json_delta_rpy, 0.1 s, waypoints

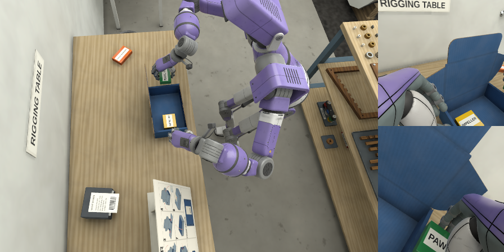R 494 -45 970, 0 0 -100, 100 3 0, 50, tips 15 12 125, 21 77 125, 4 77 125, -13 77 121. L 450 286 1067, -10 -56 -82, -98 18 0, 21, tips 15 -29 124, 21 -65 126, 4 -65 125, -13 -65 121. Base. Camera 535 698 2108, -10 -38 -92, -99 12 6

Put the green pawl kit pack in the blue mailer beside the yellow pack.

{"right": {"position": {"x": -1.4, "y": 111.9, "z": -3.1}, "rotation": {"roll": 0.0, "pitch": -0.3, "yaw": -0.7}, "grip": 0.38, "thumb": {"thumb_x": -1.0, "thumb_y": 14.0, "thumb_z": -2.0}, "index": {"index_x": 0.2, "index_y": -7.8, "index_z": -0.2}, "middle": {"middle_x": 0.1, "middle_y": -3.5, "middle_z": -0.5}, "ring": {"ring_x": 0.2, "ring_y": -2.8, "ring_z": -0.5}}, "left": {"position": {"x": 0.0, "y": 0.2, "z": -0.3}, "rotation": {"roll": 0.2, "pitch": -0.4, "yaw": -0.6}, "thumb": {"thumb_x": -0.2, "thumb_y": 0.6, "thumb_z": 0.1}, "index": {"index_x": 0.0, "index_y": 0.1, "index_z": 0.0}, "middle": {"middle_x": 0.0, "middle_y": 0.1, "middle_z": 0.0}, "ring": {"ring_x": 0.0, "ring_y": -0.3, "ring_z": 0.0}}}
